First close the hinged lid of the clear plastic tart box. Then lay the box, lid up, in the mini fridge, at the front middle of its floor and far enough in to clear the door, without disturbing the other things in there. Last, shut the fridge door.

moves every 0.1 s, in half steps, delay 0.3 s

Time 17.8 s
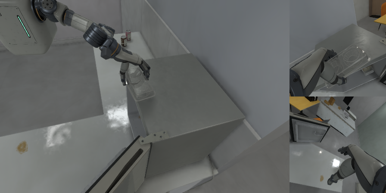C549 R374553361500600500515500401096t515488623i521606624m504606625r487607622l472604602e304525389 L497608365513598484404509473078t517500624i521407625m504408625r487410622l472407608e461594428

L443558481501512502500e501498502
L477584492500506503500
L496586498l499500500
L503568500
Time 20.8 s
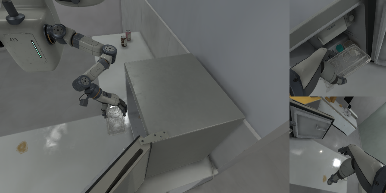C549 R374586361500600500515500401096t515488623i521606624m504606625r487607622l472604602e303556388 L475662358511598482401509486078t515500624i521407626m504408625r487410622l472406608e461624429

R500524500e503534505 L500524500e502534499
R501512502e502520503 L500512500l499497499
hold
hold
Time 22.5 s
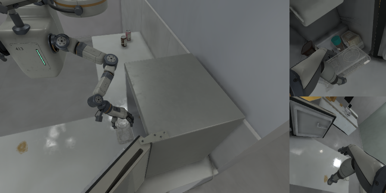C549 R374596361500600500515500401096t515488623i521606624m504606625r487607622l472604602e304568389 L484695361512598483402509484078t516499624i521406626m504407625r487410622l472402606e461640433

L553562517
L559550518500498500500
L560540519
L563530520
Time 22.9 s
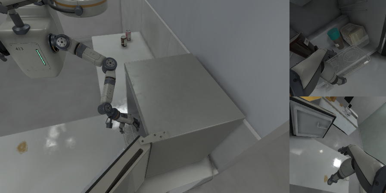C549 R374596361500600500515500401096t515488623i521606624m504606625r487607622l472604602e304568389 L493713364513598483402510481078t516499624i521406626m504407625r487410622l472402606e459646432

L560524519
L559522518
L544522513
L526526509
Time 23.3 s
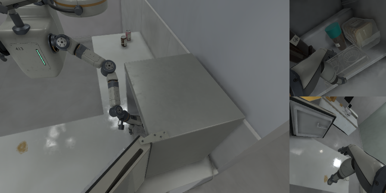C549 R374596361500600500515500401096t515488623i521606624m504606625r487607622l472604602e304568389 L507723368513598483402510481078t516499624i521406626m504407625r487410622l472402606e457649431

L512524504t499490501l501500500
L503518500
L500512500
hold
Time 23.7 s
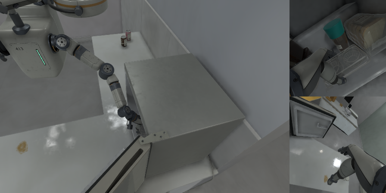C549 R374596361500600500515500401096t515488623i521606624m504606625r487607622l472604602e304568389 L516728371513598483402509481078t516499624i521406626m504407625r487410622l472402606e454652427

hold
hold
Lt500493501i500504500m500501500
Lt500498500i500501500m500501500r500501500
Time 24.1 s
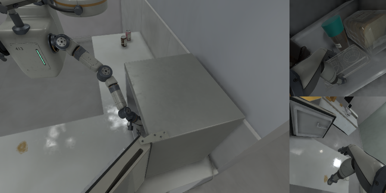C549 R374596361500600500515500401096t515488623i521606624m504606625r487607622l472604602e304568389 L517730371513598483402510481078t515499624i521406626m504408625r487410622l473402606e452653424

Lt500501500i500499500m500499500r500499500l500499499
Lt500503500i500496500m500496500r500496500l500497499
Lt500505500i500497501m500493500r500494500l500495498
Lt500510499i500491499m500490500r500488500l499493496
Lt500507500i500494500r500489500l499496498
Lr500493500l499498499
hold
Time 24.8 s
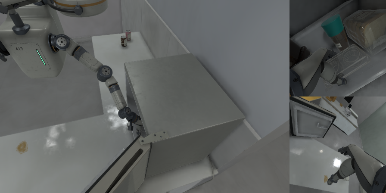C549 R374596361500600500515500401096t515488623i521606624m504606625r487607622l472604602e304568389 L517731371513598483402510481085t515503624i521403626m504404625r487406622l473400605e452653424

hold
Lt500498501
hold
L500496500
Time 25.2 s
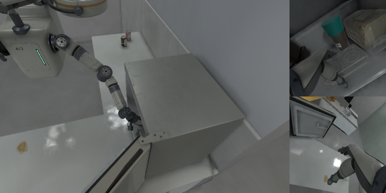C549 R374596361500600500515500401096t515488623i521606624m504606625r487607622l472604602e304568389 L517731371513598483402510481096t515512623i521397625m504397625r487396622l472397603e452653424

L500482500t500498501i500499500
L500464500
L500446500
L490436497500502500500t500501500
L460446484502506499500e523464530
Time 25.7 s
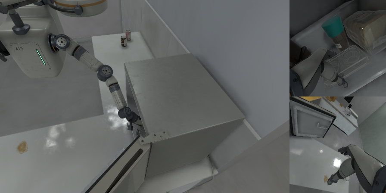C549 R374596361500600500515500401096t515488623i521606624m504606625r487607622l472604602e304568389 L517729371513598483402510481096t515510624i521397625m504397625r487396622l472397603e453652426

L428458474500512497500e519472521
L409472468500516497500
L402478464500516497500
L402476461500518497500
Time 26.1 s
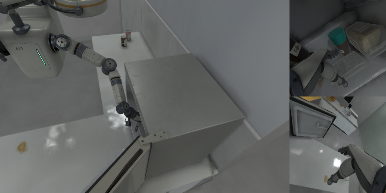C549 R374596361500600500515500401096t515488623i521606624m504606625r487607622l472604602e304568389 L513717370514598483402511483096t515510624i521396625m504396625r487396622l472397603e459645433

L405468459500520497500
L417452455502524496500
L437434451501526494500
L458418451501528494500
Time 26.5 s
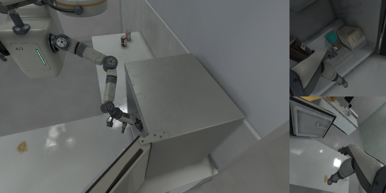C549 R374596361500600500515500401096t515488623i521606624m504606625r487607622l472604602e304568389 L493711362515597482401514495096t515510624i521396625m504396625r487396622l472397603e460644434

L478410452501530494500e509470491
L491406452501530494500e509466489
L497402453501528494500
L497400453501528494500
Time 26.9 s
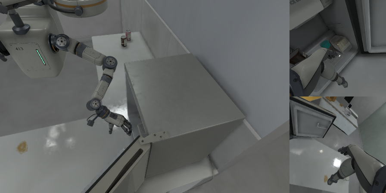C549 R374596361500600500515500401096t515488623i521606624m504606625r487607622l472604602e304568389 L478694350515597480403518517096t515510624i521396625m504396625r487396622l472397603e460640431

L497402453501528494500
L497404453501528494500
L500402454501528494500
L500402454501528494500
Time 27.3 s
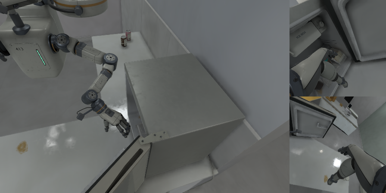C549 R374596361500600500515500401096t515488623i521606624m504606625r487607622l472604602e304568389 L477672340514596477410522537096t515510624i521396625m504396625r487396622l472397603e461634428

L497402453501530494500
L497402453500528493500e488466462
L501402453500528493500e483460455
L504404451501528492500e476458448
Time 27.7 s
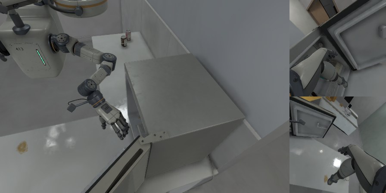C549 R374596361500600500515500401096t515488623i521606624m504606625r487607622l472604602e304568389 L476653331513596476419524554096t515510624i521396625m504396625r487396622l472397603e460631423

Re498500501 L506410449500528493500e469454446
L507426454501524494500
L506446464499518496500
L505472479
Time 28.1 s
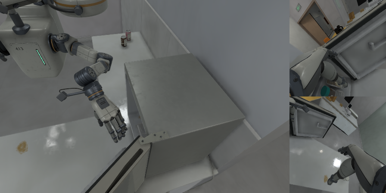C549 R374596361500600500515500401096t515488623i521606624m504606625r487607622l472604602e304568389 L476629319512596474436527572096t515510624i521396625m504396625r487396622l472397603e454620409

L504492495499502498500
hold
hold
hold
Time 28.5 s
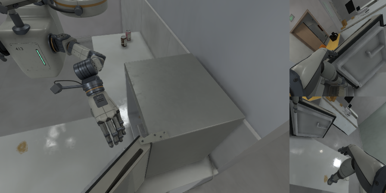C549 R374596361500600500515500401096t515488623i521606624m504606625r487607622l472604602e304568389 L477619313510596473445528579096t515510624i521396625m504396625r487396622l472397603e450614404

hold
R500494500 L500494500
R500480500e500482500 L500482500e500480500
R500468500e499464498 L500468500e501464502
R500466500e499462498 L500464500e501462502
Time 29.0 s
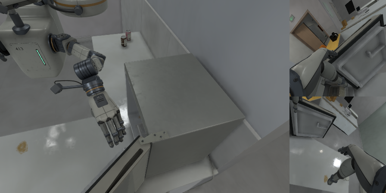C549 R374596361500600500515500401096t515488623i521606624m504606625r487607622l472604602e304568389 L477619313511596473446529579096t515510624i521396625m504396625r487396622l472397603e450614404

R500476500e499474498 L500476500e500474500
R500488500
L500498500
hold
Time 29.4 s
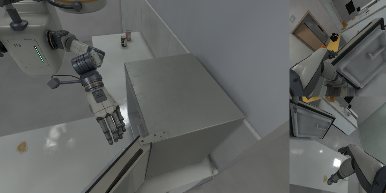C549 R374589361500600500515500401096t515488623i521606624m504606625r487607622l472604602e304560389 L477613313511596473445529579096t515510624i521396625m504396625r487396622l472397603e450607404

hold
hold
Lt501500500
Lt521489502i501492497m500495500r500499500
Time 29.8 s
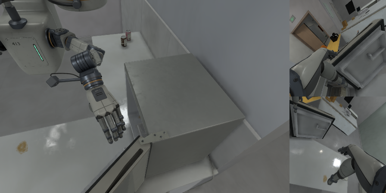C549 R374588361500600500515500401096t515488623i521606624m504606625r487607622l472604602e304560389 L477612313511596473446529579096t515510624i521396625m504396625r487396622l472397603e450607404

Lt550459495i503478489m500486497r499491497l499498499
Lt558430477i504471482m500470491r498483494l495492494
Lt533413458i505470476m501460481r496468483l492486489
Lt496424456i503478479r497474484l491485487
Lt480454472i502488488m500483487r498484488l492486486
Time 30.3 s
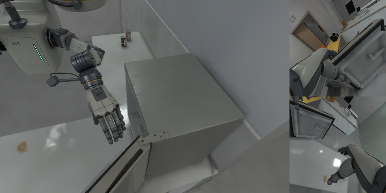C549 R374588361500600500515500401096t515488623i521606624m504606625r487607622l472604602e304560389 L477612313511596473445529579094t539498626i522387621m504391625r487393621l472397603e450607404

Lt481480488m500493493r499491492l495491490
Lt489493497i500498497m500496496r499493493
Lm500509508r499496495
Lm500512511
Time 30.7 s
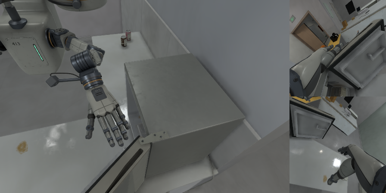C549 R374588361500600500515500401096t515488623i521606624m504606625r487607622l472604602e304560389 L477612313511596473446529579034t567404578i526359600m504351606r483362604l463382592e450607404

hold
Lm500507505
Lm500505503
hold
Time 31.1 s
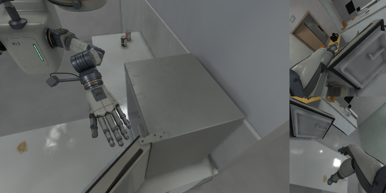C549 R374588361500600500515500401096t515488623i521606624m504606625r487607622l472604602e304560389 L477612313511596473446529579023t556396575i526359601m504358612r483358601l460379588e450607404

hold
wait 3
L507512493
L517524486499500498500
L522534480499498498500
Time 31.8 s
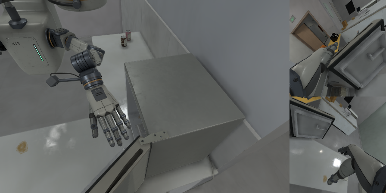C549 R374588361500600500515500401096t515488623i521606624m504606625r487607622l472604602e304560389 L477612313511596473446529579020t556396575i526359601m504363616r483358601l460379588e450607404

L527540476499498498500
L527544476499498498500
L524544478
L517542486500498500500
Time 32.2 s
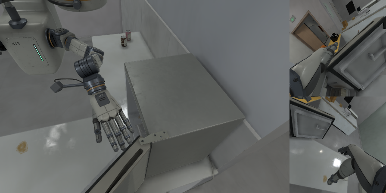C549 R374588361500600500515500401096t515488623i521606624m504606625r487607622l472604602e304560389 L481618309512595472445529578020t556396575i526359601m504363616r483358601l460379588e448608402

L510542493501498502500
L503542498504500502500
L500536500505500504500
L498532501508500504500m501503502
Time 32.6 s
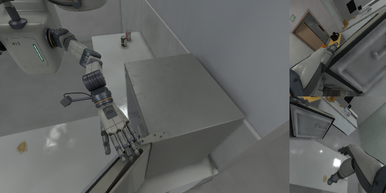C549 R374588361500600500515500401096t515488623i521606624m504606625r487607622l472604602e304560389 L485626306512595472444530578020t556396575i526359601m504363616r483358601l460379588e446610399

L498524501509502506500m501510507
L493516505510502508500m503514510
L487510509513502508500
L480504514515504511500
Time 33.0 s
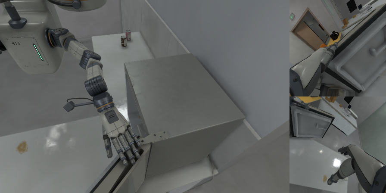C549 R374588362500600499515499401096t515488623i521606624m504606625r487607622l472604602e304560389 L485632306512596473444529578025t556397575i526359601m502355609r483358601l460379588e446612399

L474500518518504512500
L473498524518504512500
L473496528519506513500r500498497
L477496530521506512500
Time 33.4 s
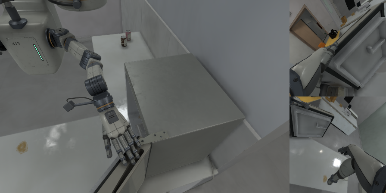C549 R374588361500600500515500401096t515488623i521606624m504606625r487607622l472604602e304560389 L484631307507597478444522580025t556396575i526359601m502353608r482358601l460379588e445610399

L479498529520504511500
L483500529518502512500
L487500531519502513500m502511507
L490500531519504513500m502511507
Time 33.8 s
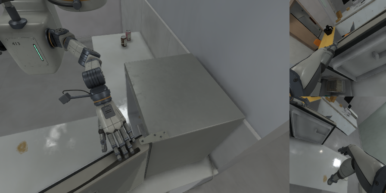C549 R374588361500600500515500401096t515488623i521606624m504606625r487607622l472604602e304560389 L479628313501599488445510583023t556396575i526359601m504358612r483358601l460379588e446607399

L493498532518504512500m502511507
L494498533517502510500r499499498
L495498535516500509500m501507504r499500499
L500496534514498510500m500503502r499501501
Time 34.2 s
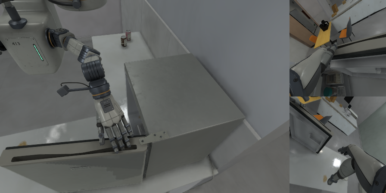C549 R374588361500600500515500401096t515488623i521606624m504606625r487607622l472604602e304560389 L476625319494600497446499584020t556396575i526359601m504364615r483357600l460379588e446604399

L502496535514498510500m500501500r499502502
L507496534513498508500m501506503r498500500
L509496533510496508500
L512498531m502503502
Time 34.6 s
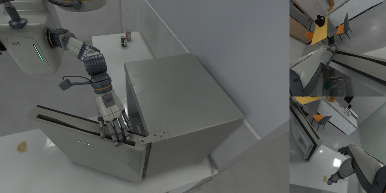C549 R374588361500600500515500401096t515488623i521606624m504606625r487607622l472604602e304560389 L476624326489599505447489584018t556397575i526359601m505369619r484355597l460379588e446602400

L513498530506496505500m501499500r497502502
L517498527506496505500m501497499r497502502
L517500525505494504500m501497498r497503503
L519500523m501496498
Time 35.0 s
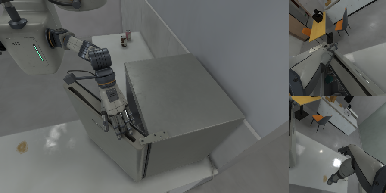C549 R374588361500600500515500401096t515488623i521606624m504606625r487607622l472604602e304560389 L478622332486598510446484583016t556397575i526359601m505373621r485354596l460379587e448601402

L521502520503494500500r496503503
L519502516m502503501r496501501
L516502513501494502500r496500500
L512502511m501504502
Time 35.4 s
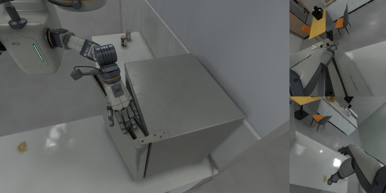C549 R374588361500600500515500401096t515488623i521606624m504606625r487607622l472604602e304560389 L482622336484598512445481582017t556397575i526359601m505370620r486355597l460378587e449600404

L507498507500496500500m501501501
L498478504496498498500i500496495m502501501r497501501
L492454503494498495500m502500500r499500500
L479436505491500494500m501502501r499499498e506480513
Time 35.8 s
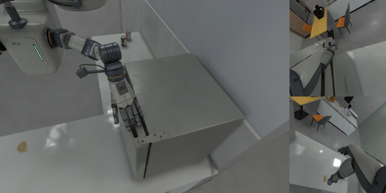C549 R374588361500600500515500401096t515488623i521606624m504606625r487607622l472604602e304560389 L484621338484598511443482580016t556397575i527360601m504371620r485355598l460378587e450600405

L467432509490504492500
L466444511491504494500
L472458509495502496500
L485478506r500497496
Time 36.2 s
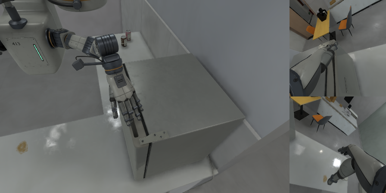C549 R374588361500600500515500401096t515488623i521606624m504606625r487607622l472604602e304560389 L483613339487599507442487581016t556397575i526359600m506372621r483357600l460378587e451598407

hold
hold
hold
hold
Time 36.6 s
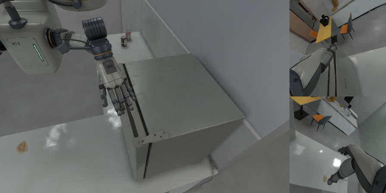C549 R374588361500600500515500401096t515488623i521606624m504606625r487607622l472604602e304560389 L477604341491600502443493582016t556397575i526359600m506374621r482358601l460378587e452597409

hold
hold
hold
hold
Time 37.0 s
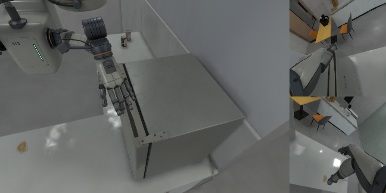C549 R374588361500600500515500401096t515488623i521606624m504606625r487607622l472604602e304560389 L477604341491600503443493582016t556397575i526359600m506374621r483358601l460378587e452597409

hold
hold
hold
hold
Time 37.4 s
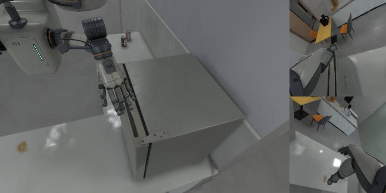C549 R374588361500600500515500401096t515488623i521606624m504606625r487607622l472604602e304560389 L477604341491600503443493582016t556397575i526359600m506374621r483358601l460378587e452597409

hold
hold
hold
hold
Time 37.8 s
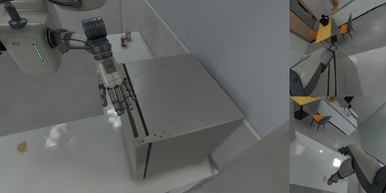C549 R374588361500600500515500401096t515488623i521606624m504606625r487607622l472604602e304560389 L477604341491600503443493582016t556397575i526358600m506374621r483358601l460378587e452597409

done
